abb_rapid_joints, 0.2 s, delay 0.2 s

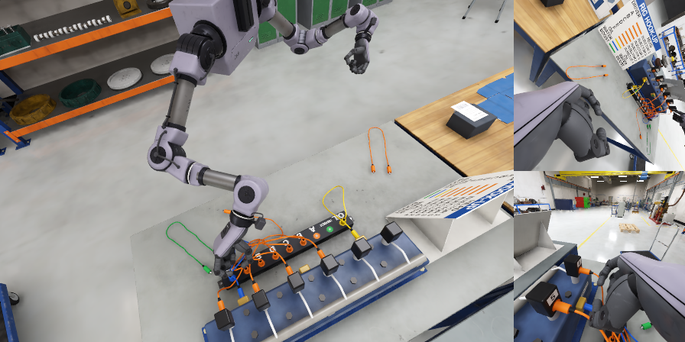R joints -6 59 97 10 -99 147, 382 -710 208, 38 -39 -84, -68 -74 3, 13, tips 15 27 108, 23 66 109, 5 44 74, -11 40 66, -27 37 59. L joints 20 31 107 92 -100 68, 458 205 274, -49 -85 -18, -67 23 70, 12, tips 15 -28 109, 23 -65 110, 5 -44 74, -11 -40 66, -27 -38 59. Torso joints 500. Base. Camera 593 -819 893, -35 50 -79, 90 42 -13
T_ROB_R: MoveAbsJ [-6.1,58.9,97.0,9.8,-98.7,146.6], vmax, fine, tool0;
T_ROB_R: g_MoveTo 12.8;
T_ROB_R: Set_thumb [15.4,27.0,108.1];
T_ROB_R: Set_index [22.6,66.0,109.2];
T_ROB_R: Set_middle [5.0,43.6,74.1];
T_ROB_R: Set_ring [-11.3,39.8,66.4];
T_ROB_R: Set_little [-27.0,37.4,59.2];
T_ROB_L: MoveAbsJ [20.2,31.4,107.3,91.6,-100.4,68.3], vmax, fine, tool0;
T_ROB_L: g_MoveTo 11.6;
T_ROB_L: Set_thumb [15.5,-27.8,108.5];
T_ROB_L: Set_index [22.5,-65.1,109.9];
T_ROB_L: Set_middle [5.0,-43.6,74.0];
T_ROB_L: Set_ring [-11.3,-40.1,65.8];
T_ROB_L: Set_little [-27.0,-37.6,59.3];
Set_torso [500.1];
Set_base [0.0,0.0,0.0];

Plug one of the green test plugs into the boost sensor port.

T_ROB_R: MoveAbsJ [-5.3,58.2,96.8,9.1,-98.9,146.0], vmax, fine, tool0;
T_ROB_R: Set_thumb [15.0,26.8,108.0];
T_ROB_R: Set_index [22.3,66.0,109.1];
T_ROB_R: Set_middle [5.0,43.6,74.2];
T_ROB_R: Set_ring [-11.4,39.8,66.0];
T_ROB_R: Set_little [-27.5,38.2,58.9];
T_ROB_L: MoveAbsJ [20.6,31.5,106.9,91.6,-100.6,68.2], vmax, fine, tool0;
T_ROB_L: g_MoveTo 12.1;
T_ROB_L: Set_index [22.5,-64.5,110.4];
T_ROB_L: Set_middle [5.0,-44.4,73.2];
T_ROB_L: Set_ring [-11.5,-40.4,65.6];
T_ROB_L: Set_little [-27.4,-37.8,58.9];
Set_base [-23.1,-24.9,-6.6];
